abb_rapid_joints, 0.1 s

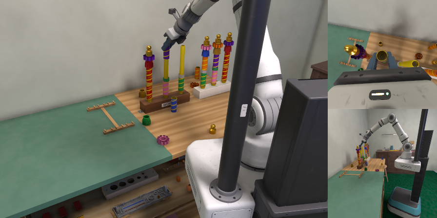R joints -12 28 95 38 28 123, 706 200 1096, 47 39 -79, 64 -77 0, 28. Torso joints 531. Base. Camera -639 410 1547, 85 -13 -50, -14 -99 1
MoveAbsJ [-11.7,27.8,94.8,37.8,28.0,123.0], vmax, fine, tool0;
g_MoveTo 28.2;
Set_torso [531.3];
Set_base [0.0,0.0,0.0];

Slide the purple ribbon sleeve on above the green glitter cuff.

MoveAbsJ [-11.7,30.9,97.2,45.2,23.9,114.7], vmax, fine, tool0;
g_MoveTo 22.5;
